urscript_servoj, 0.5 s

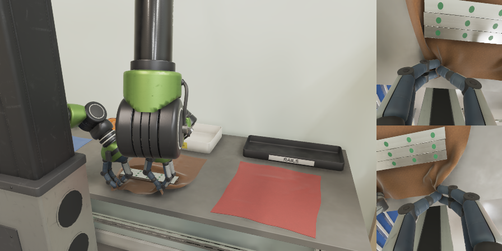R joints -13 -25 103 41 -70 94, 280 -106 40, 0 0 -100, -6 -100 0, 0, tips 0 -4 141, 12 5 144, -12 4 144. L joints -28 -20 95 41 -61 101, 284 43 14, 1 0 -100, -1 -100 0, 0, tips 0 4 140, 12 -7 144, -12 -8 143. Torso joints 835. Base. Camera -478 -460 566, 88 30 -37, 32 -95 0
servoj([-0.2205, -0.4439, 1.8032, 0.7154, -1.2266, 1.6479]) # right
rq_move(255) # right
set_thumb([0.000, -0.004, 0.141]) # right
set_index([0.012, 0.005, 0.144]) # right
set_middle([-0.012, 0.004, 0.144]) # right
servoj([-0.4814, -0.3447, 1.6548, 0.7148, -1.0656, 1.7588]) # left
rq_move(255) # left
set_thumb([0.000, 0.004, 0.140]) # left
set_index([0.012, -0.007, 0.144]) # left
set_middle([-0.012, -0.008, 0.143]) # left
set_torso([0.835])
set_base([0.000, 0.000, 0.0000])

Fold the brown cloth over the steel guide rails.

servoj([-0.2202, -0.4438, 1.8047, 0.7150, -1.2279, 1.6487]) # right
set_thumb([0.000, 0.016, 0.129]) # right
set_index([0.012, -0.010, 0.136]) # right
set_middle([-0.012, -0.012, 0.135]) # right
servoj([-0.4981, -0.3393, 1.6425, 0.7150, -1.0516, 1.7686]) # left
set_thumb([0.000, -0.013, 0.130]) # left
set_index([0.012, 0.010, 0.136]) # left
set_middle([-0.012, 0.010, 0.135]) # left
set_base([0.000, 0.000, -0.0002])
